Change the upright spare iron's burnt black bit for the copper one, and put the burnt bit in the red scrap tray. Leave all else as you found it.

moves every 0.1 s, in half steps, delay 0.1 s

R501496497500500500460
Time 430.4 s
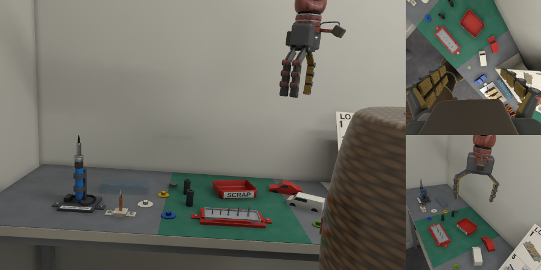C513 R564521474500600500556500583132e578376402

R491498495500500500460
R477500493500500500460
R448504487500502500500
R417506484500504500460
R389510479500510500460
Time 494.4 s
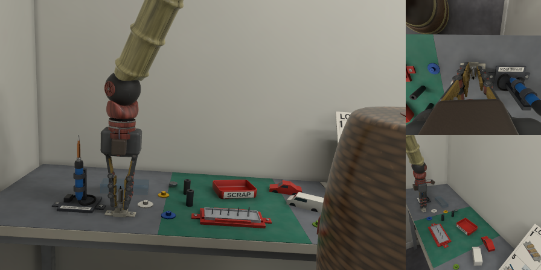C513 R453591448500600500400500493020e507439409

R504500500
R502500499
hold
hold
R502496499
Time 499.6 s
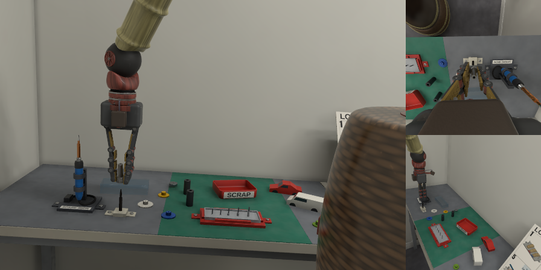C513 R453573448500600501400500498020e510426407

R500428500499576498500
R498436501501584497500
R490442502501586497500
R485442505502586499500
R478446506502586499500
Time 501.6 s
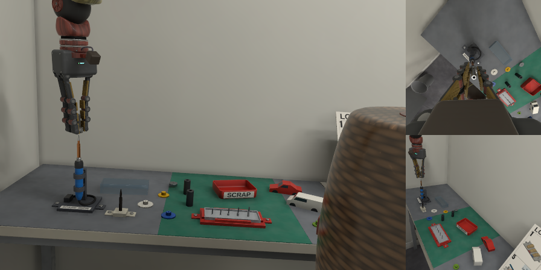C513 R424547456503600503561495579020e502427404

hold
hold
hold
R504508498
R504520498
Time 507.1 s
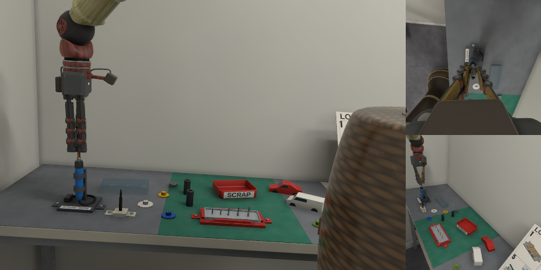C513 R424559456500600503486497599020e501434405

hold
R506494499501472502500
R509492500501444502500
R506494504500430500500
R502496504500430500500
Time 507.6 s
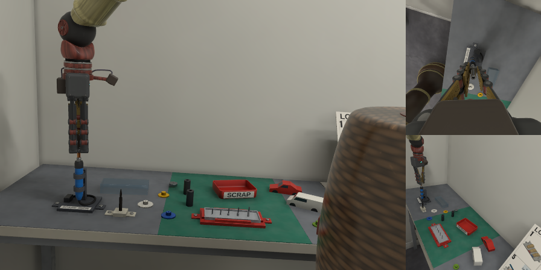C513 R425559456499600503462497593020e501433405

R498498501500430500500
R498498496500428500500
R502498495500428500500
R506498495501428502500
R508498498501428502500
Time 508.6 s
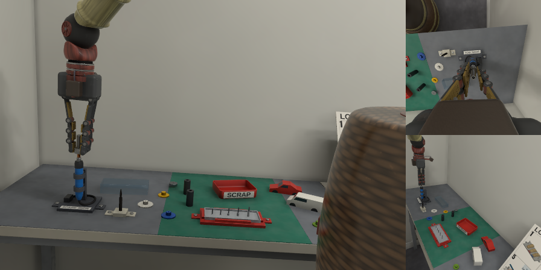C513 R425560456497600501400497497020e502433406

hold
hold
R503500501500480500500
R503506501500460500500
R504510500500450500500
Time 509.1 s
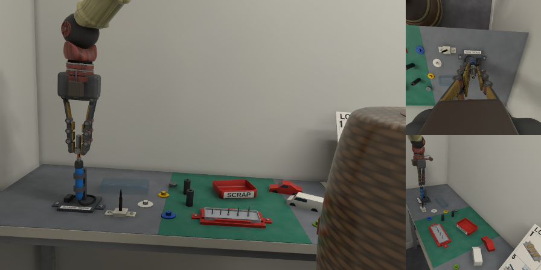C513 R425561456497600501401497485020e502434406

R504508500498450501500
R504506500499450503500
R504506500501452502500
R504508498501452502500
R504508498500454500500
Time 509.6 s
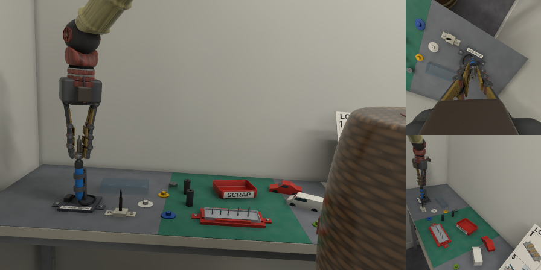C513 R425563456497600499417497445020e501436407

R504506498500470500500
R504500498500488500500
hold
hold
R504500500498498501510
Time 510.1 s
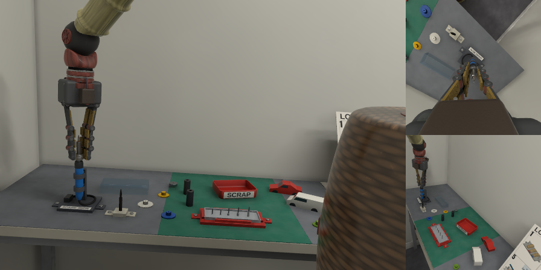C513 R425564456498600499428498431020e501437407

hold
hold
hold
hold
hold
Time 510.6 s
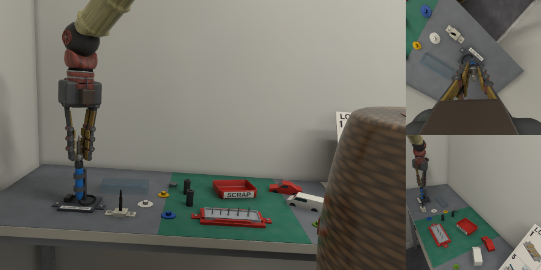C513 R425565456498600498428497430026e501438408

hold
hold
hold
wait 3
R502496499502502499500
hold
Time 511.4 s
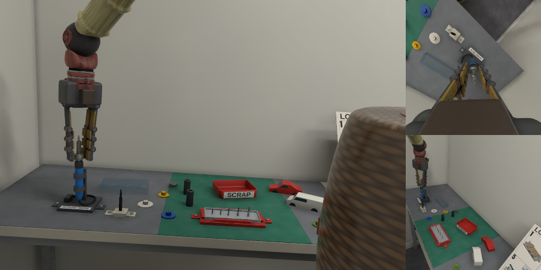C513 R425565456498600498428497431030e501438408

R501494497501502497500
R504494498501502497500
R502494499503502496500
hold
hold
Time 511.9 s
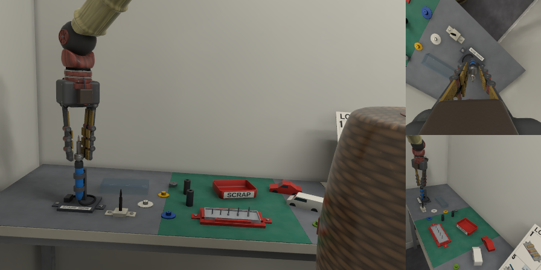C513 R424565456500600500427500432030e500438407

hold
R504496500498500501480
hold
R504496500
hold
hold
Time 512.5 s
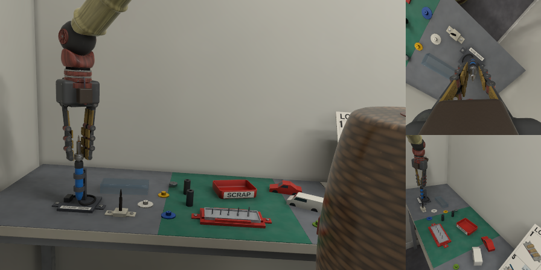C513 R425565456500600500427500432026e500438407

hold
hold
hold
hold
hold
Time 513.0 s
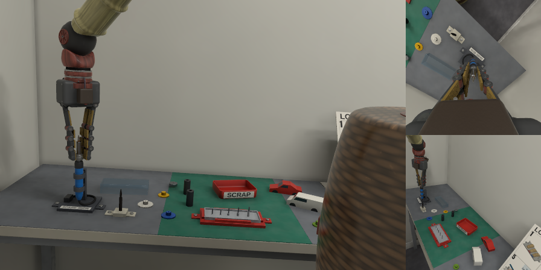C513 R425565456500600500427500432020e500438407

hold
hold
R502496499500528500500
R502496499500560500500
R502496499500592500500
R502496499500614500500
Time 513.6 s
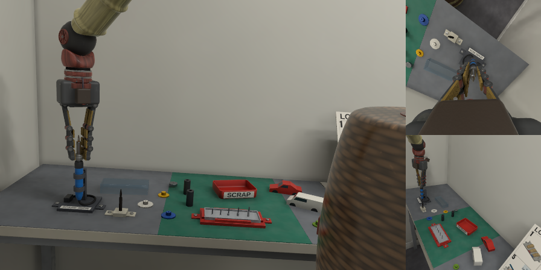C513 R425565456500600500416500447020e500438407

R502496499500626500500
R502496499500628500500
R502496499500628500500
R502496499500628500500
R502496499500628500500
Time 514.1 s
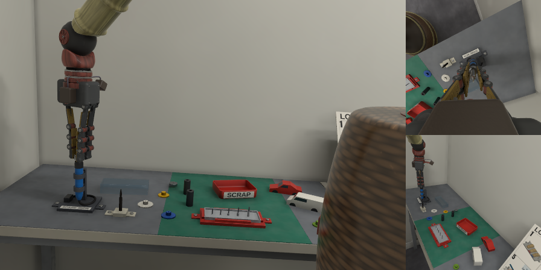C513 R425565456499600500411499546020e500438407

R503496501499630498500
R503496501499630498500
R503496501500628500500
R503496501500628500500
R503496501498628501500
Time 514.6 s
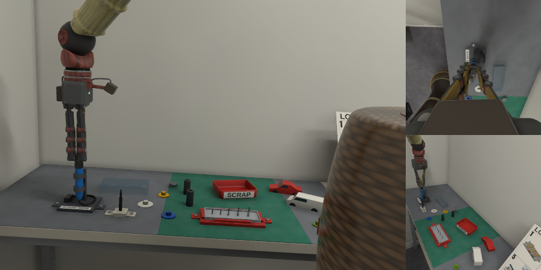C513 R425565456500600501502499600020e500438407

R503496501501628502500
R503496501501628502500
R503496501500628500500
R504496500500628500500
R504496500500630500500
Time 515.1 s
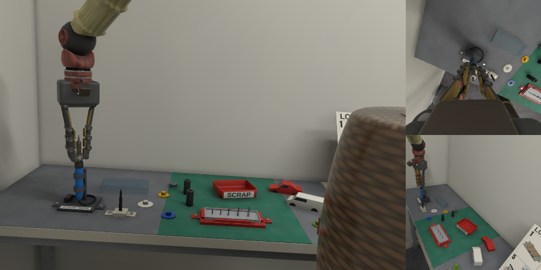C513 R425565456500600500591500542020e500439407

R504496500500630500500
R504496498500628500500
R504496498500628500500
R504496498500628500500
R504496498500628500500
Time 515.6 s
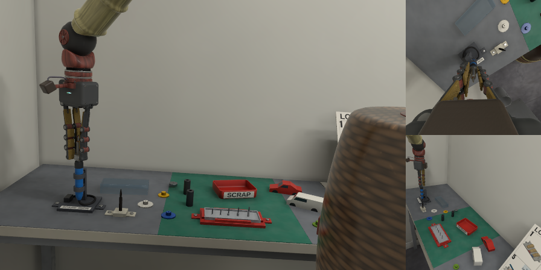C513 R425565456500600500578500437020e500438407

R504496498500628500500
R504496498500624500510
R504496498500606500500
R504496498500582500500
R504496498500546500500
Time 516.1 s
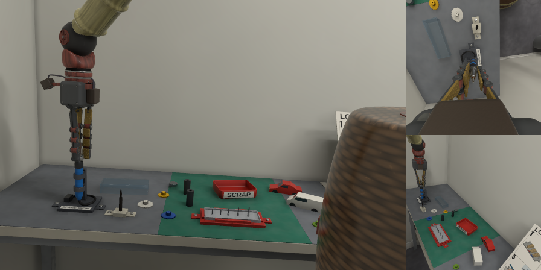C513 R425565456499600500484500401020e500438407

R502496499500518500500
hold
R503496501500496500500
R504496500500472500500
R504496500500442500500
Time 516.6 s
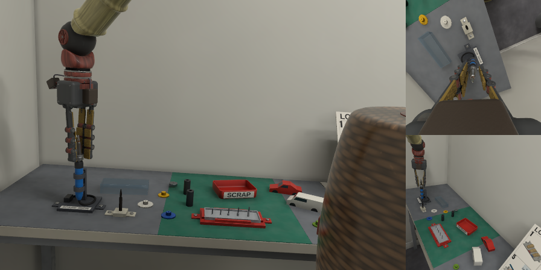C513 R425565456500600501464500407030e500438407

R504496500500408500500
R503496501500386500500
R503496501500374500500
R502496499498372501500
R504496498498372501500
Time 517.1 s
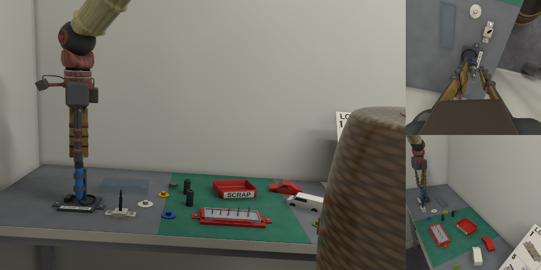C513 R425565456500600501541501409030e500438407

R504496500500372500500
R506496499501372502500
R504498500500372500500
R504496500500372500500
R503496501500372500500
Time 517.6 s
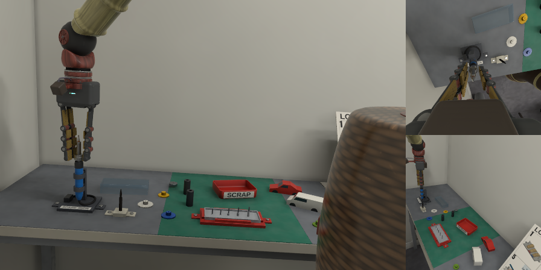C513 R425565456500600500600500496030e500438407

R504496498500372500500
R504498498500372500500
R503496501501372502500
R504496500501372502500
R504496500500372500500
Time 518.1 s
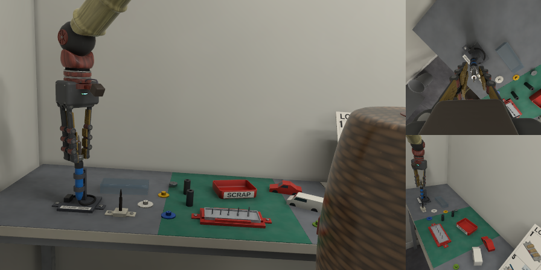C513 R425565456500600500548500588030e500438407

R502496499500372500500
R501496502500372500500
R503496501500372500500
R504496500500372500500
R504496498501372502500
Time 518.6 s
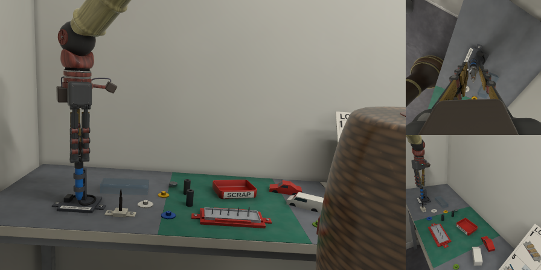C513 R424565456500600500442500582030e500438407

R504496498501372502500
R504496498500372500500
R503494501500372500500
R503496501500374500480
R504498500500392500500
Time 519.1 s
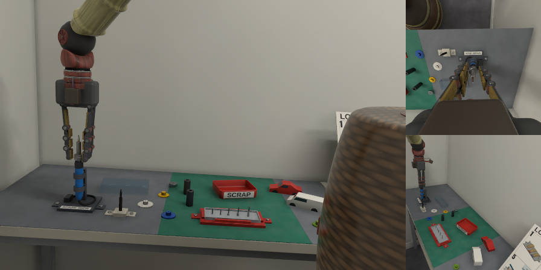C513 R424565456500600500401500484030e500438407

R504496500500418500500
R504496500500454500500
R504496500499482503500
hold
R504496498500500500500
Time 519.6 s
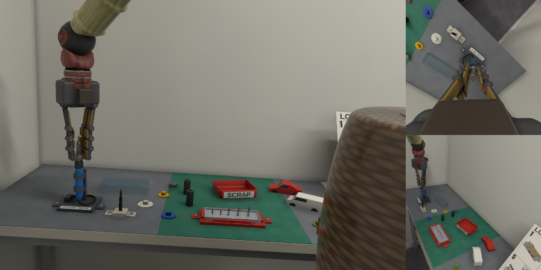C513 R425565456500600500428500431021e500438407

hold
hold
hold
R504496498500528500500
R504496498500560500500
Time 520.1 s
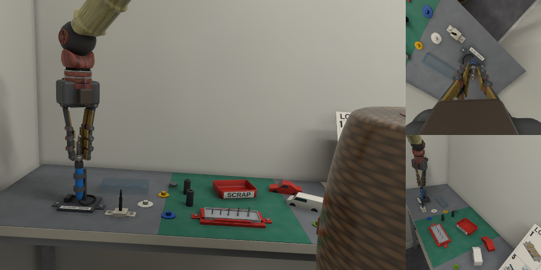C513 R425565456500600500428500431020e500438407

R502496499500594500500
R502496499500614500500
R502496499500626500500
R502496499500630500500
R502496499498630501500
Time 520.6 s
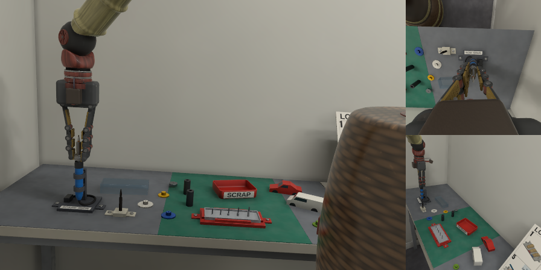C513 R425565456500600501400500502020e500438407

R502496499498628501500
R502496499500628500500
R502496499500628500500
R502496499498628501500
R503496501498628501500
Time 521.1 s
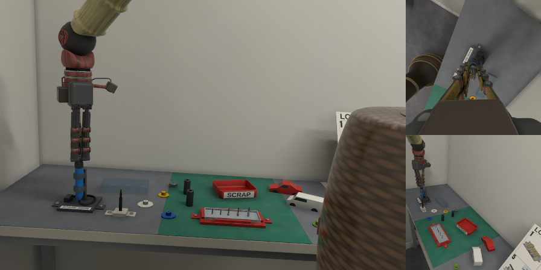C513 R425565456500600501458499591020e500438407

R503496501500628500500
R503496501500630500500
R503496501500630500500
R503496501500628500500
R503496501500628500500
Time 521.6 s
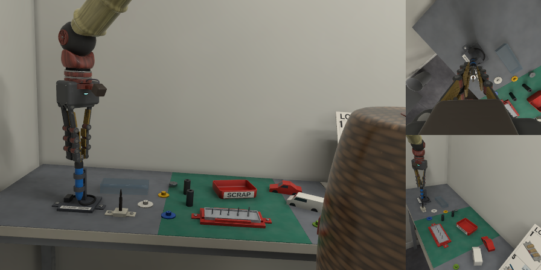C513 R425565456500600500563499577020e500439407

R503496501500628500500
R503496501500628500500
R504496500500628500500
R504496500500628500500
R504496500500628500500
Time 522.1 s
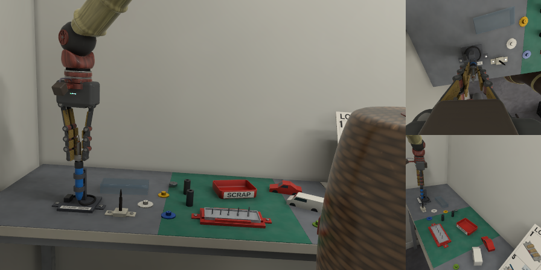C513 R425565456500600500598500478020e500439407

R504496500500628500500
R504496498500630500500
R504496498500630500500
R504496498500624500510
R504496498500606500500
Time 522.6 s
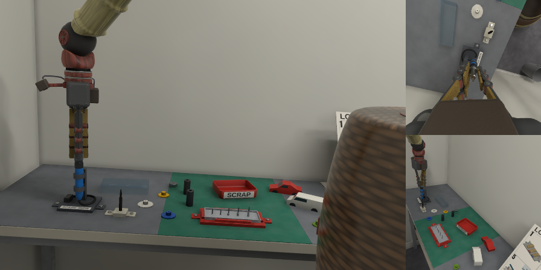C513 R425565456500600500523500403020e500438407

R504496498500582500500
R504496498500548500500
hold
R504496498500504500500
R503496501500496500500
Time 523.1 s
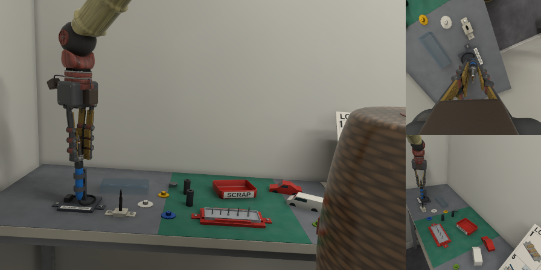C513 R425565456500600500464500407027e500438407

R503496501500472500500
R503496501500442500500
R503496501498408501500
R504496498498386501500
R504496500500374500500
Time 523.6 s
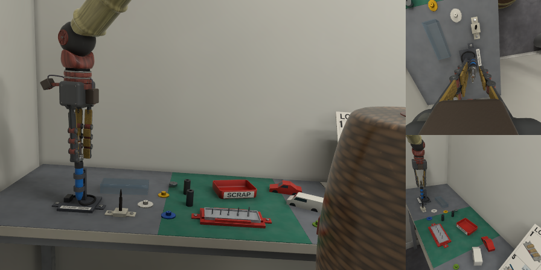C513 R425565456500600500499500400030e500438407

R504496500501372502500
R504496500501372502500
R504498500500372500500
R503496501500372500500
R502496499500372500500
